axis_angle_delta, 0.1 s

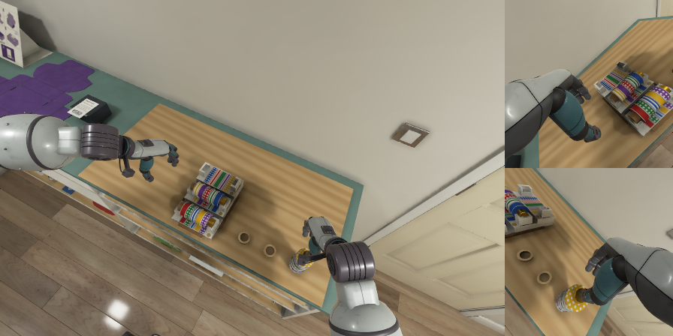R 613 -359 180, -3 -2 -100, 94 33 -3, 45, tips 21 25 153, 30 90 154, 6 90 154. L 608 200 213, 0 0 -100, -96 27 0, 74, tips 22 -11 153, 30 -104 155, 5 -105 155. Base. Camera 280 -222 944, 55 16 -82, 42 -90 10

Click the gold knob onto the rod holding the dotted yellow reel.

right position: 0.2 -0.1 -0.3; rotation: 0.44 -0.90 0.04 1.9; gripper: 5.1; thumb: 0.1 -0.5 0.1; index: 0.0 0.4 0.0; middle: 0.0 0.4 0.0
left position: 0.3 -0.2 0.0; rotation: 0.81 0.58 0.00 0.1; thumb: 0.0 0.0 0.0; index: 0.0 0.0 0.0; middle: 0.0 0.0 0.0
base: 0.0 0.0 0.0
